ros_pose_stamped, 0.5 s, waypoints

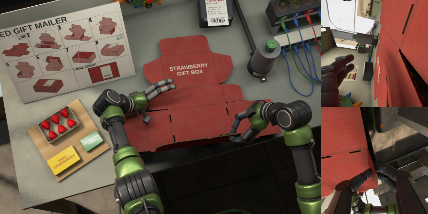R 451 -97 912, -19 60 -78, -95 9 30, 2, tips 0 -11 144, 12 7 144, -12 9 146. L 665 63 868, 13 -98 -14, -12 13 -99, 92, tips 0 55 145, 12 -54 146, -12 -54 146. Base. Camera 231 211 2168, 29 -8 -95, -27 -96 0
right_pose: {position: {x: 0.4515, y: -0.0969, z: 0.9124}, orientation: {x: -0.602, y: 0.727, z: 0.307, w: 0.125}}
right_gripper: {position: 0.0021}
right_thumb: {thumb_x: 0.0000, thumb_y: -0.0113, thumb_z: 0.1443}
right_index: {index_x: 0.0115, index_y: 0.0066, index_z: 0.1440}
right_middle: {middle_x: -0.0115, middle_y: 0.0092, middle_z: 0.1459}
left_pose: {position: {x: 0.6648, y: 0.0626, z: 0.8682}, orientation: {x: -0.088, y: 0.750, z: -0.656, w: 0.011}}
left_gripper: {position: 0.0917}
left_thumb: {thumb_x: 0.0000, thumb_y: 0.0549, thumb_z: 0.1454}
left_index: {index_x: 0.0115, index_y: -0.0539, index_z: 0.1465}
left_middle: {middle_x: -0.0115, middle_y: -0.0540, middle_z: 0.1465}
base: {forward: 0.0000, left: 0.0000, turn_left: 0.000}

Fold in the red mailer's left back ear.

right_pose: {position: {x: 0.4427, y: -0.0952, z: 0.8616}, orientation: {x: -0.616, y: 0.724, z: 0.258, w: 0.170}}
right_gripper: {position: 0.0000}
right_thumb: {thumb_x: 0.0000, thumb_y: -0.0064, thumb_z: 0.1424}
right_index: {index_x: 0.0115, index_y: -0.0005, index_z: 0.1400}
right_middle: {middle_x: -0.0115, middle_y: 0.0045, middle_z: 0.1444}
left_pose: {position: {x: 0.6654, y: 0.0626, z: 0.8681}, orientation: {x: -0.088, y: 0.750, z: -0.655, w: 0.011}}
left_gripper: {position: 0.0921}
left_thumb: {thumb_x: 0.0000, thumb_y: 0.0551, thumb_z: 0.1453}
left_index: {index_x: 0.0115, index_y: -0.0541, index_z: 0.1461}
left_middle: {middle_x: -0.0115, middle_y: -0.0543, middle_z: 0.1462}
